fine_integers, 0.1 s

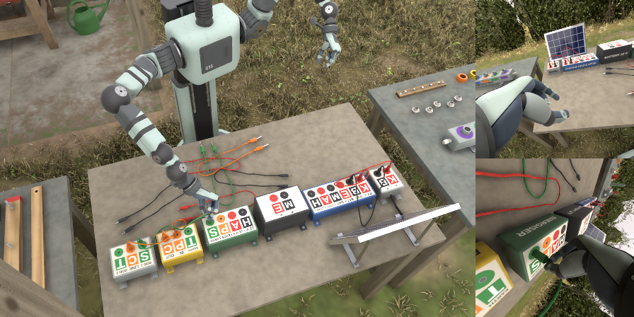R 624 -341 114, 66 -33 -68, 25 95 -21, 0, tips 12 33 104, 14 41 105, 5 38 53, -8 34 48. L 347 376 250, 6 -54 -84, -99 -12 1, 14, tips 13 -20 104, 13 -58 105, 6 -37 62, -9 -34 55. Base. Camera 1143 -575 1238, -49 32 -81, 56 83 0
62378,-34141,11397,1908,23429,-3789,0,1186,3299,10399,1435,4136,10492,544,3773,5267,-810,3448,4776,34693,37555,25035,20221,-17818,5924,1446,1275,-2046,10438,1306,-5829,10540,554,-3675,6213,-865,-3370,5512,0,0,0

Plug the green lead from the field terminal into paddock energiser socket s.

62066,-34312,11459,1891,23575,-3884,14,1414,4911,9769,1674,2553,9763,544,3777,5249,-810,3548,4676,34659,37455,25140,20229,-17838,5941,1395,1272,-2057,10438,1299,-5809,10540,473,-3673,6180,-867,-3369,5522,3,20,0
